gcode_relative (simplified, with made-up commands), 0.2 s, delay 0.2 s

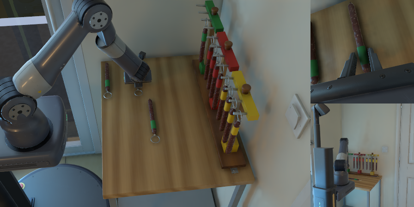R 460 314 20, 0 58 -82, 100 1 0, 29. Base. Camera 412 -746 1078, 8 65 -75, 99 -11 1

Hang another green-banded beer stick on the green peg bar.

G91 G1 X0.7 Y-0.2 Z-0.3 A0.0 B0.0 C0.0 S15.2
